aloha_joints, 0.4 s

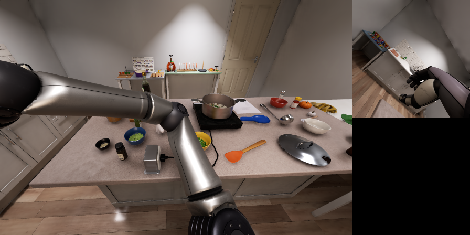R joints 115 33 109 100 -102 -68 42, 497 57 1292, 36 25 -90, 74 51 43, 27, tips 12 19 105, 18 59 105, 3 59 106, -10 59 102. Torso joints 777. Base. Head -51 35. Camera 105 -72 1467, 51 -63 -58, -78 -63 0
[2.010, 0.572, 1.909, 1.741, -1.773, -1.192, 0.727, 0.34, 0.012, 0.019, 0.105, 0.018, 0.059, 0.105, 0.003, 0.059, 0.106, -0.010, 0.059, 0.102, 0.777, 0.000, 0.000, 0.000, -0.896, 0.618]

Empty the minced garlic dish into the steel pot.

[2.011, 0.568, 1.908, 1.740, -1.774, -1.192, 0.728, 0.34, 0.012, 0.019, 0.105, 0.018, 0.059, 0.105, 0.003, 0.059, 0.106, -0.010, 0.060, 0.102, 0.777, -0.015, -0.042, 0.053, -0.895, 0.618]
